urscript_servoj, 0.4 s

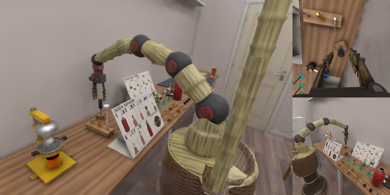R joints 17 51 15 48 0 66 66, 793 -231 178, 0 0 -100, 99 11 0, 58. Torso joints 300. Base. Camera 66 613 652, 35 -85 -39, -91 -41 7
servoj([0.2967, 0.8831, 0.2565, 0.8427, 0.0032, 1.1525, 1.1588])
rq_move(143)
set_torso([0.300])
set_base([0.000, 0.000, 0.0000])

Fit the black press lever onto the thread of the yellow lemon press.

servoj([0.2942, 0.9165, 0.2807, 0.8435, -0.0054, 1.0942, 1.1650])
rq_move(221)
